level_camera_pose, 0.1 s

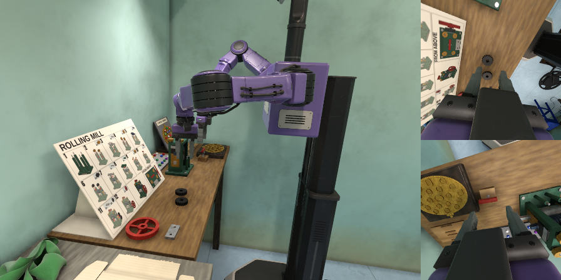R -32 323 1266, 0 100 0, -21 0 -98, 66. L -86 300 894, 0 100 1, 100 0 -1, 40. Base. Camera 452, 1 25 97, 100 -4 0
R492581567500600500479500402066 L478575474500600501600500499040 B500500500

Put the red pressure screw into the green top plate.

R494588568500600500481500402066 L478575473
